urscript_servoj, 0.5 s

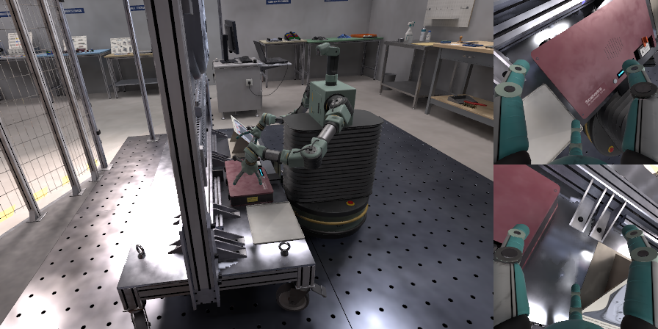R joints 5 45 -14 120 51 -81 146, 494 -331 477, 66 5 -75, 2 -100 -6, 142, tips 0 -82 147, 70 41 147, -71 41 147. L joints 57 47 -62 86 116 -82 142, 546 217 517, 10 -52 -85, -4 -86 51, 142, tips 0 82 146, 71 -41 147, -71 -41 147. Torso joints 33. Base. Camera 677 1656 1306, -8 -89 -44, -99 11 -4
servoj([0.0874, 0.7820, -0.2493, 2.0997, 0.8925, -1.4219, 2.5523]) # right
rq_move(0) # right
set_thumb([0.000, -0.082, 0.147]) # right
set_index([0.070, 0.041, 0.147]) # right
set_middle([-0.071, 0.041, 0.147]) # right
servoj([0.9984, 0.8283, -1.0798, 1.5056, 2.0163, -1.4344, 2.4743]) # left
rq_move(0) # left
set_thumb([0.000, 0.082, 0.146]) # left
set_index([0.071, -0.041, 0.147]) # left
set_middle([-0.071, -0.041, 0.147]) # left
set_torso([0.033])
set_base([0.000, 0.000, 0.0000])

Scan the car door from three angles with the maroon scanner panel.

servoj([0.5834, 0.7382, -0.4682, 1.7243, 1.6766, -1.7519, 2.5877]) # right
set_thumb([0.000, -0.082, 0.146]) # right
set_index([0.071, 0.041, 0.146]) # right
servoj([0.9983, 0.8292, -1.0795, 1.5071, 2.0162, -1.4338, 2.4746]) # left
set_thumb([0.000, 0.083, 0.147]) # left
set_base([0.000, 0.000, -0.0001])
